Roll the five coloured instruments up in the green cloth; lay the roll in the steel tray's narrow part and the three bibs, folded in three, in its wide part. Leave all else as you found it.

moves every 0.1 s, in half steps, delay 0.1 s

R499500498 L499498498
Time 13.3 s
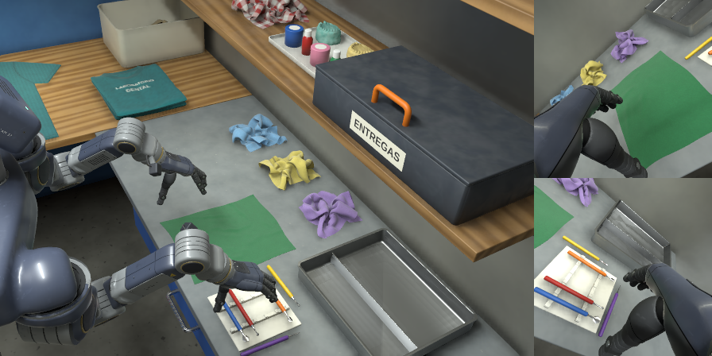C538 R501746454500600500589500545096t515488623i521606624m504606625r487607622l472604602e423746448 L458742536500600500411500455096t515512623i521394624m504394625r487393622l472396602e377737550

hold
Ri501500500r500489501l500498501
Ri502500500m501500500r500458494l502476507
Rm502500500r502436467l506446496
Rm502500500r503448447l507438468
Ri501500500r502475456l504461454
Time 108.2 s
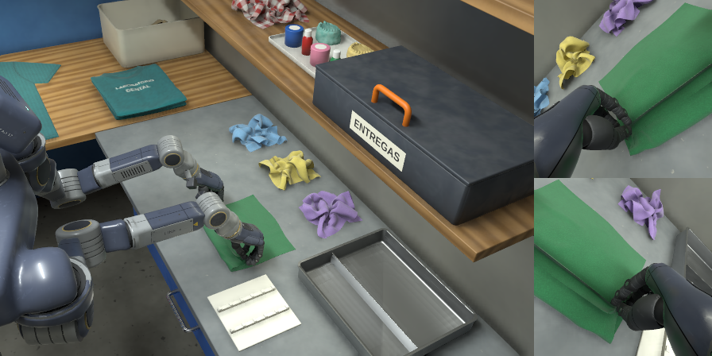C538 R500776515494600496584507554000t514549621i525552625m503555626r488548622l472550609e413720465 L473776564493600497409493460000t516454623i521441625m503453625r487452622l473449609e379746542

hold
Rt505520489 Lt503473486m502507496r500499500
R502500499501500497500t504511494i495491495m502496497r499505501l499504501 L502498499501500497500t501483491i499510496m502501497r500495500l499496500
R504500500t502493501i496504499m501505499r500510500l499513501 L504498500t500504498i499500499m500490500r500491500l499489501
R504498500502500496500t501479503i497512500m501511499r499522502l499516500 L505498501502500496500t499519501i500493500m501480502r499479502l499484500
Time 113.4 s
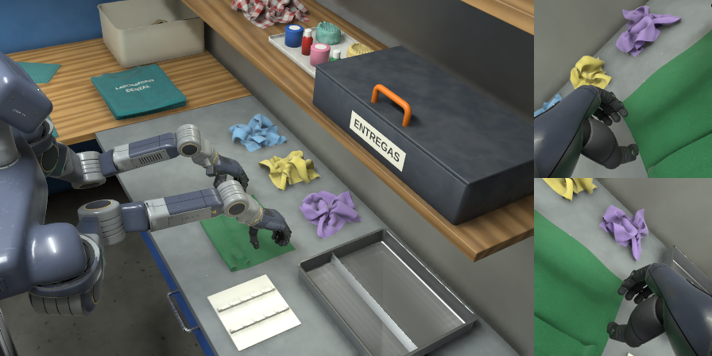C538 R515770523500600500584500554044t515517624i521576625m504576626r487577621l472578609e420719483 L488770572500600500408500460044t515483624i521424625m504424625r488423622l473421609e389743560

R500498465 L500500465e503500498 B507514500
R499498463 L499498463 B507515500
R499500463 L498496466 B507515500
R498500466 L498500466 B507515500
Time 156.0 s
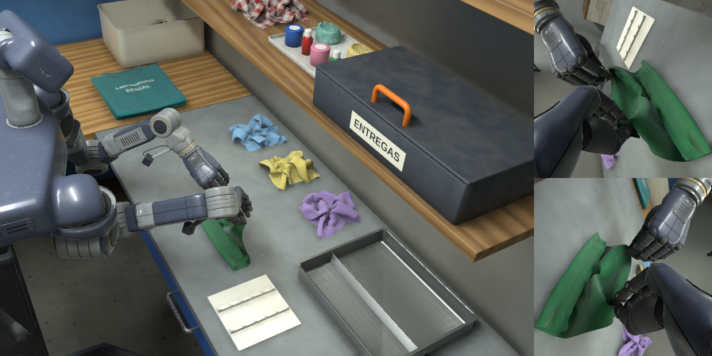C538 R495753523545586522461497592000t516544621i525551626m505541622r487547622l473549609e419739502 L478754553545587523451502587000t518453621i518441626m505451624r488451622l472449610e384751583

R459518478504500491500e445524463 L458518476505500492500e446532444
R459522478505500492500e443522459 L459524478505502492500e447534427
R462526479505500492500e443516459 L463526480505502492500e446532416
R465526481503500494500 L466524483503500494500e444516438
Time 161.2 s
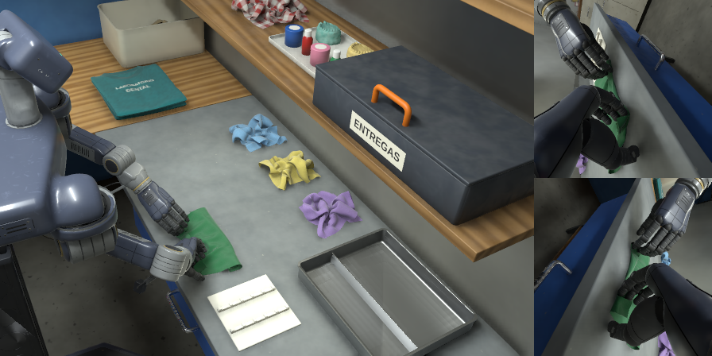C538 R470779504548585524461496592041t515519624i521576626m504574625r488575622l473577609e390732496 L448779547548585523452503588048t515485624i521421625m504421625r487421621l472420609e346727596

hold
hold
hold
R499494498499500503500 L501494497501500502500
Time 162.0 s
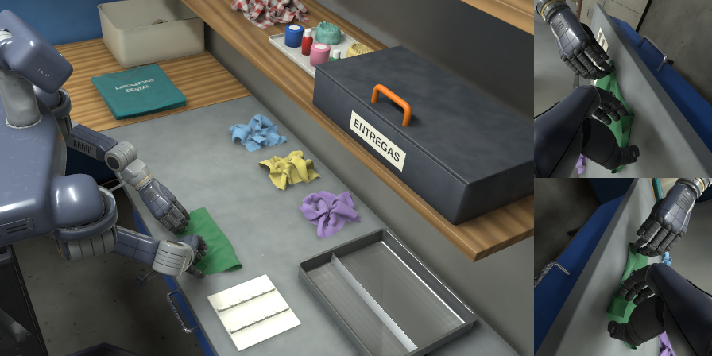C538 R470776505545586522461497592040t515519624i521574625m504574625r488575622l473577609e391732497 L450776546545586522452503588048t515485624i521421625m504421625r487421621l472420609e350727597

R504494519 L518494492
R504500519 L520498491
R503504517 L521502492
R502508511e501494506 L516508495
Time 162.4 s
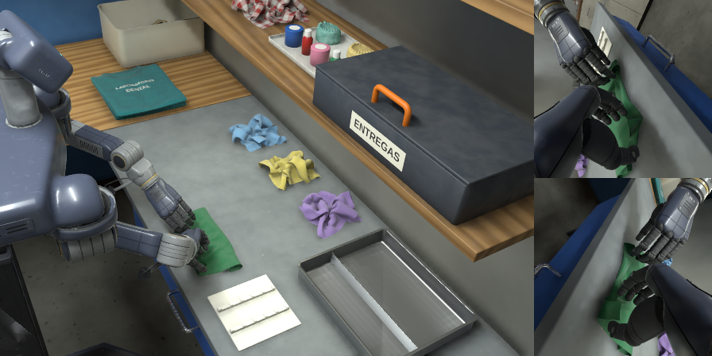C538 R471776510545587522461497592040t515519624i521575626m504574625r488575622l473577609e391731497 L454776545545587522452503588048t515485624i521421625m504421625r487421621l472420609e355730598

R500512504 L510514497
R500514500 L503514498
R499514498 L498512497
R498508497
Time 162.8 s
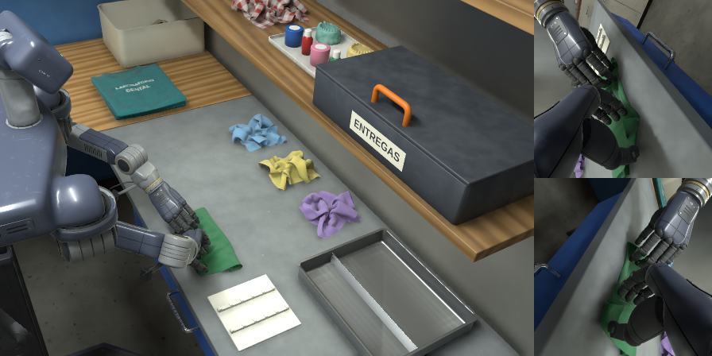C538 R472779511545586522461497592040t515519624i521574626m504574625r488575622l473577609e391731497 L455779545545586522452503587048t515485624i521421625m504421625r487421621l472420609e356732597

hold
L499502498
hold
Li501500500
hold
R496502493 L495500496
R492502491 L490500494
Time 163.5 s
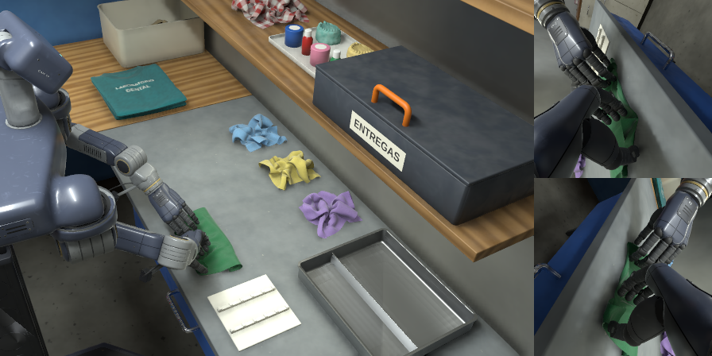C538 R471779511545586522461497592040t515519624i521574626m504574625r488575622l473577609e391731497 L455779544545586522452503587048t515485624i520422625m504421625r487421621l472420609e356732597

R488502491 L487500494
R485502490i501499499 L486500492
R487502489 L486500492i501501501
R487502489 L487500494
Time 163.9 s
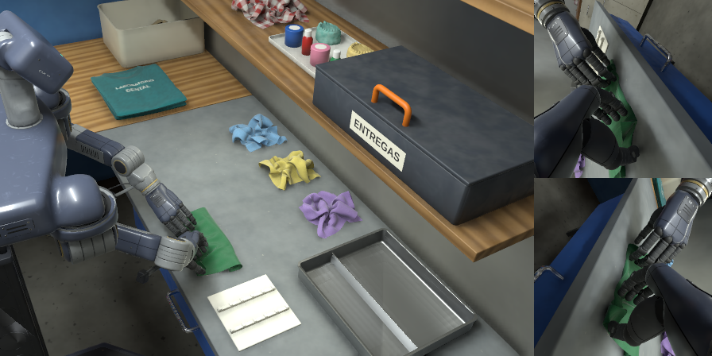C538 R470779510545586522461497592040t515519624i520575625m504574625r488575622l473577609e389730497 L453779544545586522452503587048t515485624i521421625m504421625r487421621l472420609e354732596

R487502489 L487502494
R489502490 L487502494i502501500
R491502493i501500501 L490502494
hold
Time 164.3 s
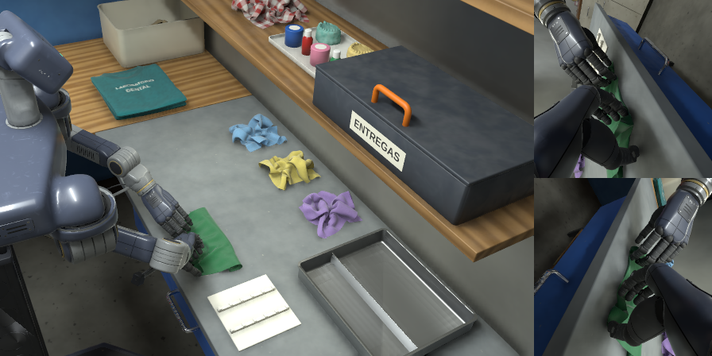C538 R467779508545586522461497592040t515519624i521574625m504574625r488575622l473577609e387729496 L451779543546586522451503587048t515485624i521422626m504421625r487421621l472420609e351731595

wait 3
Li501500499
hold
Ri502501500
Li501500500
hold
R497502495
R493502492 L494502497
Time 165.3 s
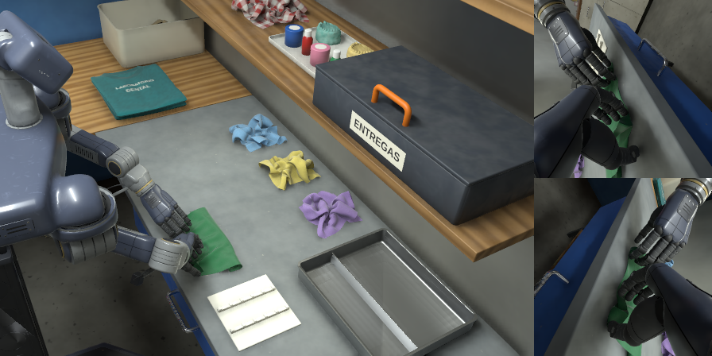C538 R467779508545586522461497592040t515519624i521574625m504574625r488575622l473577609e387729496 L450779542545586522451503587048t515485624i521422625m504421625r487421621l472420609e351731595

R488502488 L488502495i501500501
R486502488i501500501 L484502496
R487504487e496492500 L484502496i501501501
R488504488e500488507 L484502496
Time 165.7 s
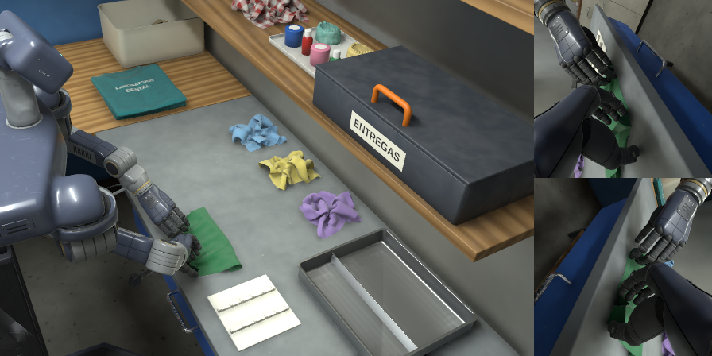C538 R465779507546586522461497592041t515519624i521575626m504574625r488575622l473577609e385728495 L448779542546586522451504587048t515485624i521421626m504421625r487421621l472420609e348730595

R488504488i501499500e500484512 L486502496i501502500
R487504487i501498500e500484512 L486502496
R486504485e502484511 L485502495
R486504485e499488505 L484502496i501502500
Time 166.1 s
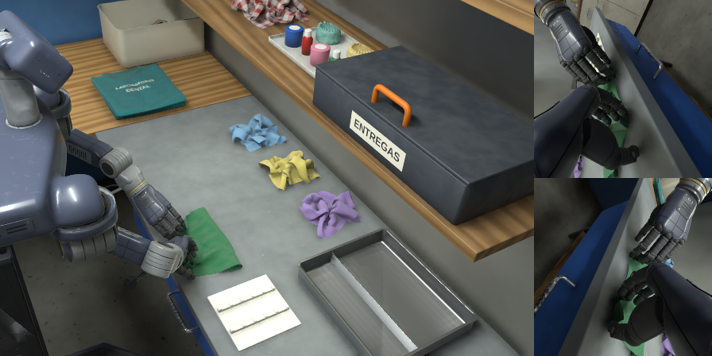C538 R464779505545586523461496592041t515519624i521576626m504574625r488575622l473577609e385725497 L446779542546586522451504587048t515485624i521421626m504421625r487421621l472420609e346729594

R488504488i502497499 L486502496i501502500
R492504491 L492502498
hold
Li501502499
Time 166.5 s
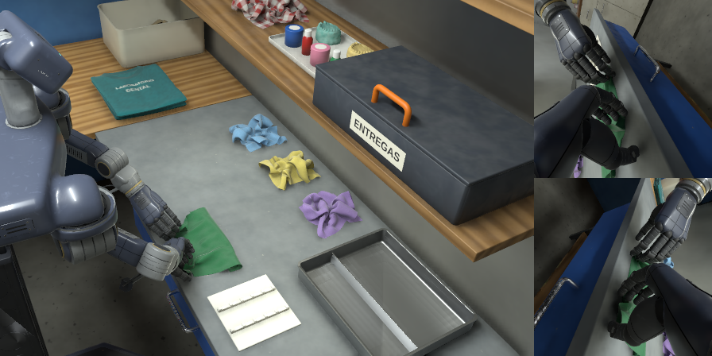C538 R462779504545586523461496592040t515519624i521575625m504574625r488575622l473577609e385724498 L443779541546586522451504587048t515485624i521421626m504421625r487421621l472420609e344728594

hold
hold
R498484492 L493484504i501502500
R498466489498500501500 L490464511e490472511
R500456493499502503500i499500500 L486450524498498501500i500500501
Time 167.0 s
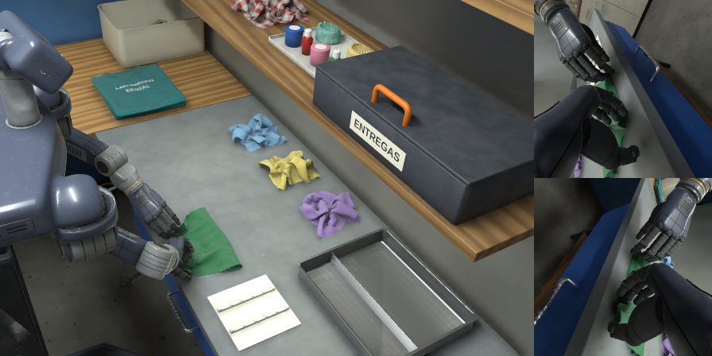C538 R461775503545587522461497592040t515519624i523573625m504574625r488575622l473577609e384723498 L442775543545586522452503587047t515485624i522423625m504421625r487421621l472420609e343725595

R504454495501506506500i499501500 L482446541495494503500i499499500
R509458499502512511500i499501500 L484448551491488505500
R513464502502516515500 L489454553486482508500i499499500e478412513
R513472502504520519500 L494466548485480509500e481430504
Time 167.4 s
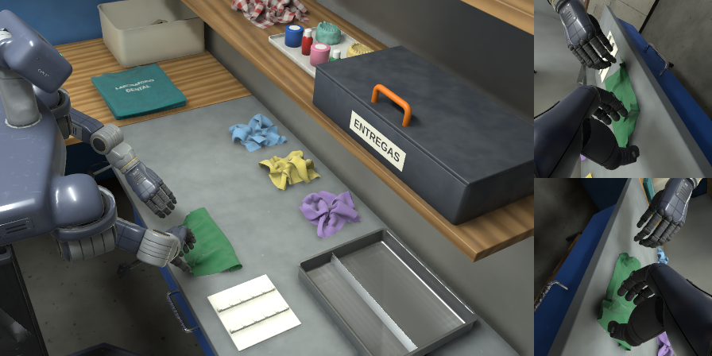C538 R463766503540590519469493595040t515519624i521574625m504574625r488575622l473577609e388722502 L439764553539590519444507583048t515485624i521422625m504421625r487421621l472420609e338705600

R513480502504520519500 L496474544485478509500
R514484504501520518500 L497480541485478509500
R514488504501520518500 L498484536485480509500
R514490504502520520500 L500486535483478510500
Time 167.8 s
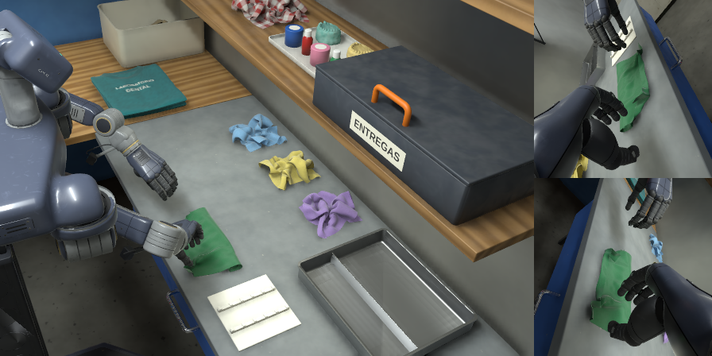C538 R466763504529594515486488598040t515519624i521574625m504574625r488575622l473577609e394718507 L438760563530594514431512571048t515485624i521422625m504421625r487421621l472420609e335696599

R514492504502520520500e528476523 L500488535483478510500
R514494504504520519500e524472525 L500492535485480509500
R514496504503520517500 L502492534485480509500
R514496504501520518500 L502494534485478509500
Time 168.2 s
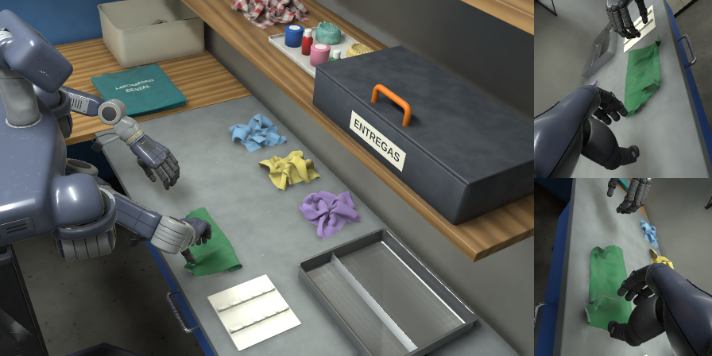C538 R469761505517598514504486599040t515519624i521574625m504574625r488575622l473577609e400713512 L438758571521598505419514557048t515485624i521422625m504421625r487421621l472420609e333695598

R514496504502520520500 L501496532485480509500
R511498503503518517500 L502496527486482508500e504494502
R510498501503516512500 L503498521488484507500e508492505
R507498500501512509500 L501498518491488505500
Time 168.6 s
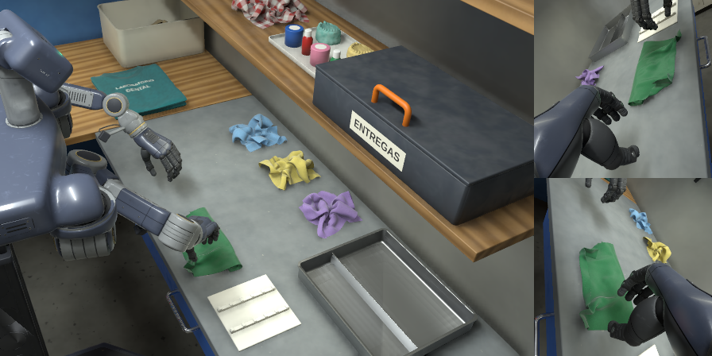C538 R471761506507599514518485597040t515519624i521574625m504574625r488575622l473577609e404710514 L438757577515599497412515545048t515485624i521422625m504421625r487421621l472420609e333695598

R504500500500508507500 L500498512495492503500
hold
L499500498
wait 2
R501500506500506500500t500496500i500505500m500504500r500505500l500505500 L500498500500498500500
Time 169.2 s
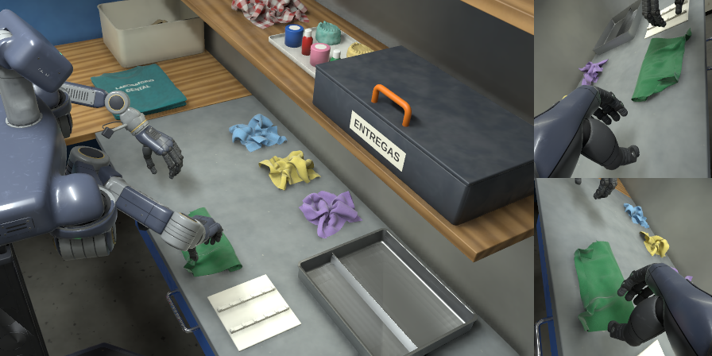C538 R472761506503599513523486596040t515519624i521574625m504574625r488575622l473577609e406708515 L438757579513599495409514540048t515485624i521422625m504421625r487421621l472420609e333694598

R504500519498512501500t500487500i500513500m500513500r500512500l500513500 L501498502500494500500
R505498527498516501500t500483500i500518500m500517500r500517500l500514499 L500498504501490502500
R503498533497520499500t500486500 L499498505501488502500
R504500535496524500500l500505498 L500498507500488500500
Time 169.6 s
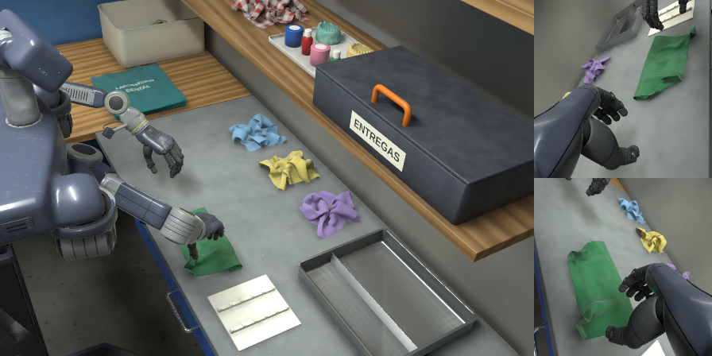C538 R472761510504599512531488594062t515509625i521586625m504585625r487585622l472589609e401705514 L438757580513599495408514536048t515485624i521422625m504421625r487421621l472420609e333693598

R507500535497524502500 L500498507500486500500
R507498535497524502500e465464488 L501500509501486502500
R506500534496524500500e467462487 L502500508501488502500e506476506
R505502532496524500500 L502498508501488502500
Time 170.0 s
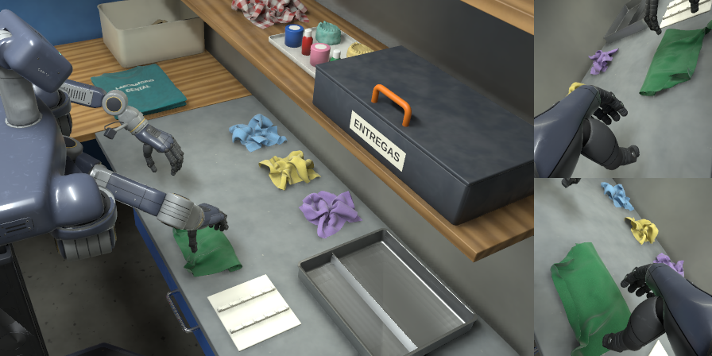C538 R474761520504600507550492586076t515501624i521592625m504592625r487592622l473591609e390695511 L439757583512599497404513525048t515485624i521422625m504421625r487421621l472420609e334688599

R505502532498524501500 L502498511501486502500
R505500532498522501500e481488488 L502500511501486502500
R505500532497522502500e478500487 L501500509501486502500
R506502529497524502500e481506488 L499498510501486502500
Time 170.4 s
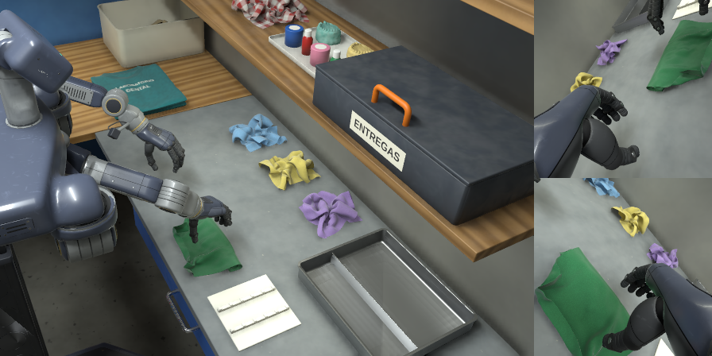C538 R475762527503600504565495576076t515501624i521593625m504592625r487592622l473591609e386692508 L439757586511599498402511515048t515485624i521422625m504421625r487421621l472420609e335683599

R506502529498524501500e485504490 L502498511500486500500
R506506529498524501500e496490498 L502498511500486500500
R506508529499524503500e500492500 L502498511501486502500e509484504
R505514527499524503500e500506500 L502498511501486502500e506488503
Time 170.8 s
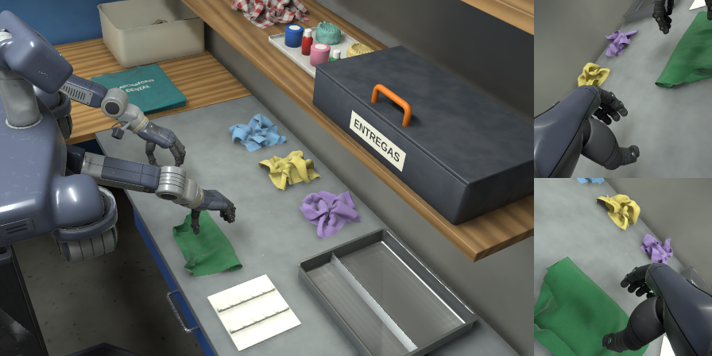C538 R477763533503600502576497565076t515501624i521593625m504592625r487592622l473591609e384691507 L439757588511599499401511505048t515485624i521422625m504421625r487421621l472420609e336681599

R505524525499522503500e505506504 L501500513501488502500e501498502
R502538520499518503500e514500508 L501498513501486502500e498504501
R502548515498514501500e518502510 L504498514501486502500e502506503
R501548506e514514508 L504498511500490500500
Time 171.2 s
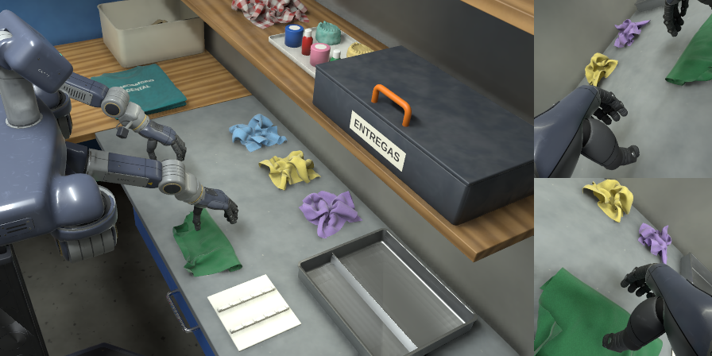C538 R478770540500600500586500550076t515501624i521593625m504592625r487592622l473591609e387692509 L440757592509600501401509493048t515485624i521422625m504421625r487421621l472420609e337680600

R500540500500502500500e506524503 L502498508500494500500
R500530496
R500518496 L499498498
R498508497
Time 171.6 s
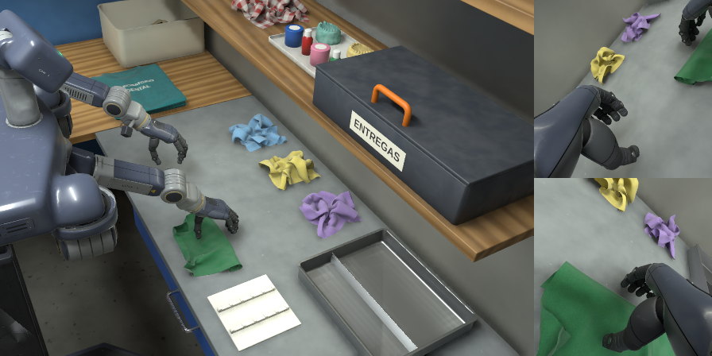C538 R478778540500600500588500548076t515501624i521593625m504592625r487592622l473591609e388696509 L440757594509600501401509489048t515485624i521422625m504421625r487421621l472420609e337681600

L499500498
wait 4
L500498496
hold
hold
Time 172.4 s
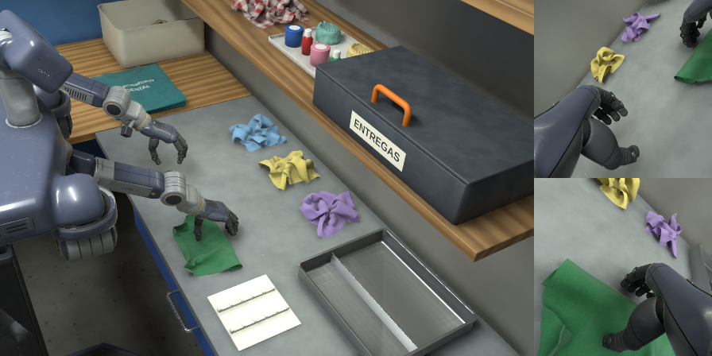C538 R478779540500600500587500548076t515501624i521593625m504592625r487592622l473591609e387697509 L440757594509600501401509489048t515485624i521422625m504421625r487421621l472420609e337681600

L501498497
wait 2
R501500497
R501504497
R499504498
R499504498
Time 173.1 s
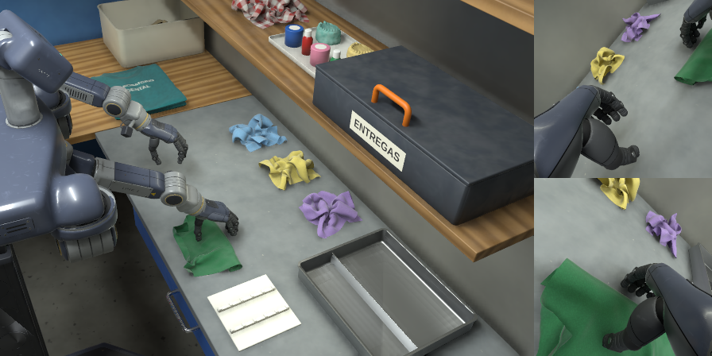C538 R478779540500600500587500548076t515501624i521593625m504592625r487592622l473591609e388697509 L440757594509600501401509489048t515485624i521422625m504421625r487421621l472420609e337681600

hold
Rm500501501
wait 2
R498502497t500505500i500494500m500495500r500496500l500495501
R498500497l500495501
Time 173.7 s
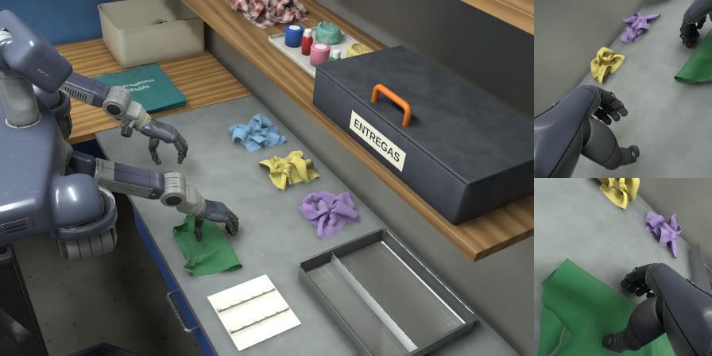C538 R478779540501600500587499548076t515501624i521592625m504592625r487592622l473591609e388697509 L440757594509600501401509489048t515485624i521422625m504421625r487421621l472420609e337681601

Rt500505500i500494500r500496500l499497500
Rt500505500i500494500m500495500r500496500l499501499
Rt500505500i500494500m500495500r500496500l499503498
Rt500505500i500494500m500495500r500496500l499505498
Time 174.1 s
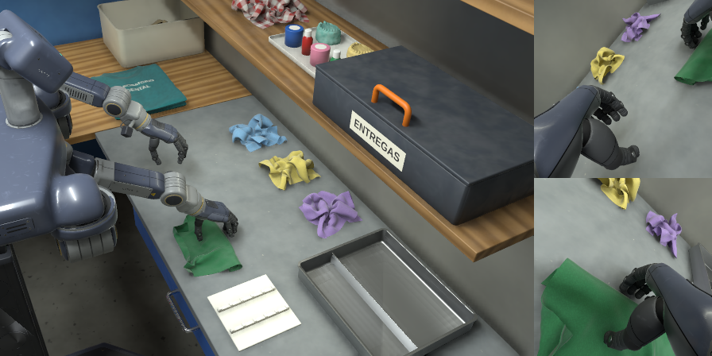C538 R478779540500600500587500549063t515506624i521583625m504586625r488586622l473582611e387697509 L440757594509600501401509489048t515485624i521422625m504421625r487421621l472420609e337681600

Rt500505500i500494500m500495500r500495500l499508498
Rt500505500i500495500m500495500r500495500
Rt500505500i500495500m500495500r500495500
Rt500505500i500495500m500495500r500495500
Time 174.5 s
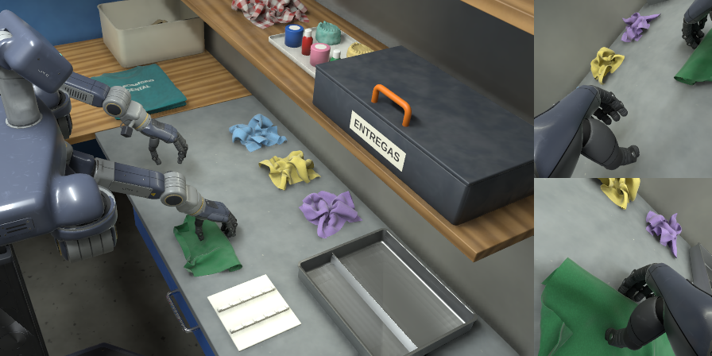C538 R478779540500600500587500548056t515509624i521578625m504582625r488581622l472589609e387697509 L440757594509600501401509489048t515485624i521422625m504421625r487421621l472420609e337681600

Rt500505500m500495500r500495500
Rt500505500i500495500m500495500r500494500
Rt500505500m500495500r500494500
Ri500495500m500495500r500494500
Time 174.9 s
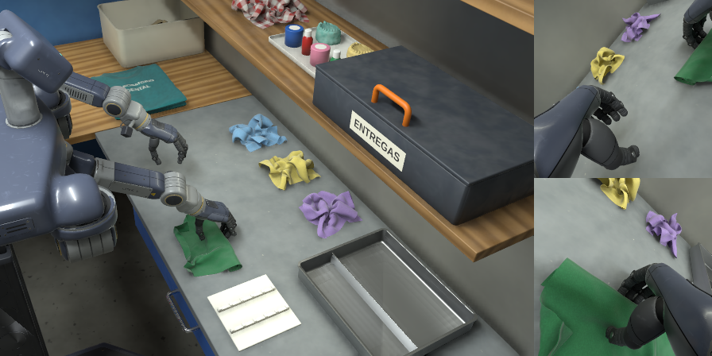C538 R478779540500600500587500548049t515511624i521575625m504575625r488574622l472590609e387697509 L440757594509600501401509489048t515485624i521422625m504421625r487421621l472420609e337681601

Rt500501500i500495500m500495500r500494500
Ri500495500m500495500r500494499
Ri500494500m500495500r500493499
Rt500502500i500494500m500495500r500493499
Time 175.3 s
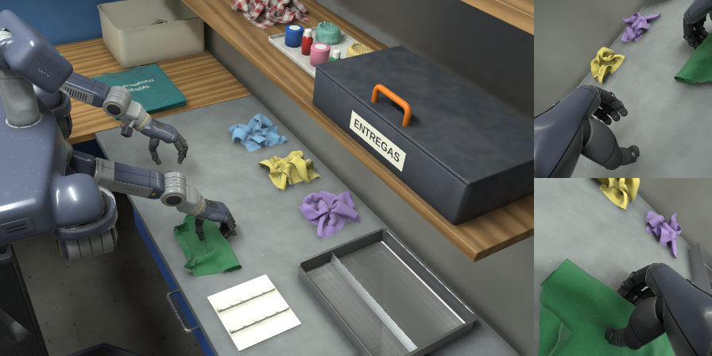C538 R478779540500600500587500548048t515509624i521572626m504571626r487569622l472590609e387697509 L441757594509600501401509489048t515485624i521422625m504421625r487421621l472420609e337681601

Rt500502500i500493500m500494500
Ri499492499m500494499r500494500
Rt500502500i499492499m500494499r500494500
Ri500491499m500494499r500494500
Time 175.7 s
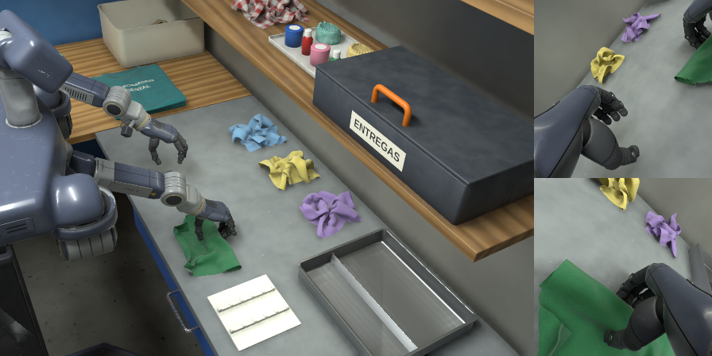C538 R478779540500600500587500548047t515505624i521568626m504567626r487564622l472590609e387697509 L440757594509600501401509489048t515485624i521422625m504421625r487421621l472420609e337681600

Rt500503500m500494499r500493499
Rt500503500i500497499m500494500r500493499
Rm500494500r500493499
Rm500494499r500498499
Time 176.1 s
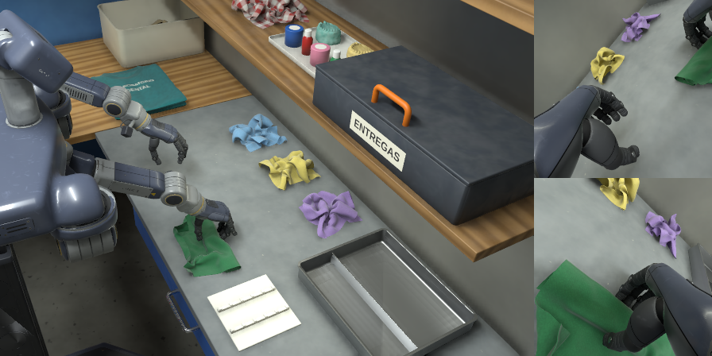C538 R478779540501600500587500548047t515502624i521565626m504564626r487560622l472590609e387697509 L441757594509600501401509489048t515485624i521422625m504421625r487421621l472420609e337681600

Rt500509500i500495499m500498498r501497499
Rt500517500i500492498m501496498r501496498
Rt500525499i499488497m501494497
Rt500526498i499487496m501493497
